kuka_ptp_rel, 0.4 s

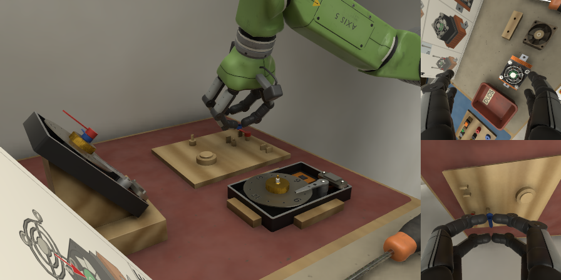R joints 41 0 54 66 98 144 98, 371 -579 63, -18 -37 -91, 90 -45 0, 7, tips 18 -13 131, 18 10 131, -18 8 130, -18 -8 130. L joints -26 41 -3 99 122 145 152, 610 -57 148, 40 -19 -90, -92 -10 -38, 126, tips 18 74 147, 18 -74 147, -18 -74 147, -18 74 147. Torso joints 687. Camera 887 -235 273, -74 -57 -37, -60 80 -3

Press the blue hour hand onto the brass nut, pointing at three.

R: PTP_REL {A1 -10.95, A2 0.40, A3 2.13, A4 -3.71, A5 -7.70, A6 7.67, A7 3.59}
R: GRIP(0.0)
R: SET_thumb({thumb_x 0.0, thumb_y 2.0, thumb_z -0.3})
R: SET_index({index_x 0.0, index_y -2.0, index_z -1.0})
R: SET_middle({middle_x 0.0, middle_y -2.5, middle_z -0.5})
R: SET_ring({ring_x 0.0, ring_y 2.5, ring_z -0.5})
L: PTP_REL {A1 -0.12, A2 0.01, A3 0.02, A4 0.01, A5 -0.15, A6 0.07, A7 0.00}
